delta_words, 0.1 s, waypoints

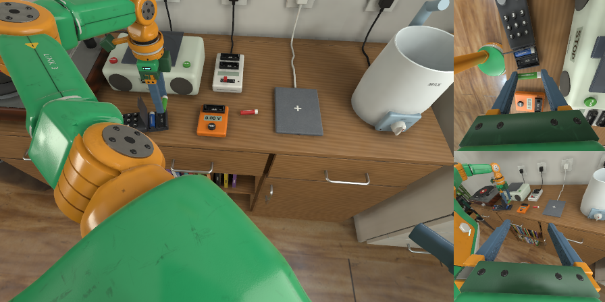R 232 251 51, -43 43 79, 89 32 32, 80. L -170 465 411, -4 100 -8, -2 8 100, 49. Camera 543, 0 87 49, 100 0 0

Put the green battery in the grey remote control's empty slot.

R right 1 tipaway 0 L left 23 down 9 near 8 ccw 9 tipright 2 close 10
